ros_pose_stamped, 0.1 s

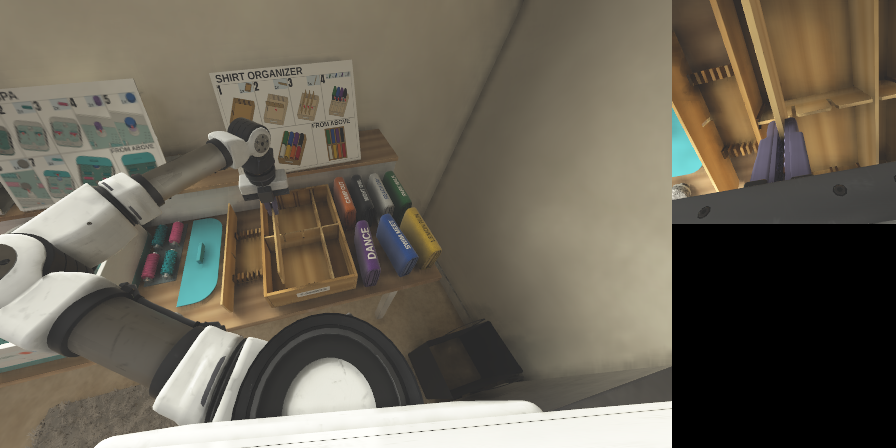R 680 144 172, 2 1 -100, 18 -98 -1, 4. Base. Camera 245 -5 643, 62 -4 -78, -7 -100 0
pose: {position: {x: 0.6805, y: 0.1441, z: 0.1717}, orientation: {x: -0.996, y: -0.089, z: -0.011, w: 0.004}}
gripper: {position: 0.0040}
base: {forward: 0.0000, left: 0.0000, turn_left: 0.000}

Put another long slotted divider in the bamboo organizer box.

pose: {position: {x: 0.6889, y: 0.0965, z: 0.1694}, orientation: {x: -0.996, y: -0.088, z: -0.016, w: 0.002}}
gripper: {position: 0.0000}
base: {forward: 0.0000, left: 0.0002, turn_left: 0.000}
